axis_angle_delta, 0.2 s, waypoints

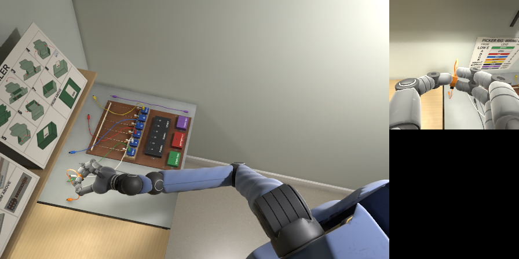R 574 -755 352, 65 -63 -43, -69 -72 1, 5, tips 0 -15 159, 15 12 160, -15 14 160. Base. Camera 505 -137 1557, -32 -45 -83, -90 42 12

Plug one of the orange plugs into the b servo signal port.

position: 2.5 -1.8 2.7; rotation: -0.71 -0.63 0.30 10.2; gripper: 0.0; thumb: 0.0 0.5 -0.3; index: 0.0 -0.4 -0.2; middle: 0.0 -0.5 -0.2
base: 0.0 0.0 0.0
